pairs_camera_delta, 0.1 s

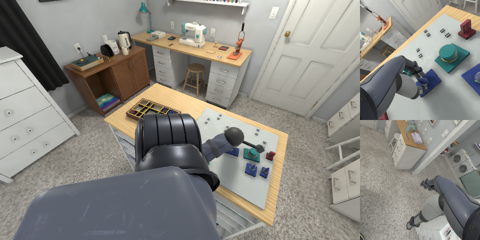R 459 250 104, 0 69 72, 98 -13 13, 96, tips 15 -12 123, 21 106 124, 4 106 125, -13 107 122, -28 104 102. L 274 140 743, 0 69 73, -54 61 -58, 20, tips 15 -29 124, 23 -65 125, 7 -65 125, -10 -40 66, -22 -39 60. Base. Head 79 46. Camera 1541, 0 -69 -72

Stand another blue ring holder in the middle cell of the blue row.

R: position x=+0 y=+0 z=+0 | L: position x=+0 y=+0 z=+0 grip=-4 thumb thumb_x=+0 thumb_y=-4 thumb_z=+0 index index_x=+0 index_y=+3 index_z=+0 middle middle_x=+0 middle_y=+5 middle_z=+0 ring ring_x=+0 ring_y=+0 ring_z=+0 little little_x=+1 little_y=+0 little_z=+0 | base forward=+0 left=+0 turn_left=+0.0 | head pan=-0.1 tilt=+0.0
